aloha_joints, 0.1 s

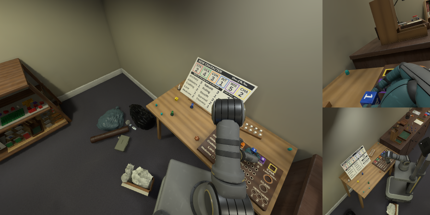R joints -16 55 -25 136 61 -53 90, 376 -240 801, 77 -45 -45, -50 -87 1, 9, tips 12 24 104, 13 53 105, 6 37 53. Torso joints 519. Base. Camera 11 182 1483, 58 19 -80, 31 -95 0
[-0.277, 0.956, -0.444, 2.367, 1.067, -0.932, 1.567, 0.11, 0.012, 0.024, 0.104, 0.013, 0.053, 0.105, 0.006, 0.037, 0.053, 0.519, 0.000, 0.000, 0.000]

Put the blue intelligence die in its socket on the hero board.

[-0.276, 0.976, -0.441, 2.356, 1.070, -0.930, 1.575, 0.00, 0.014, 0.033, 0.101, 0.014, 0.043, 0.102, 0.006, 0.037, 0.053, 0.519, 0.000, 0.000, 0.000]
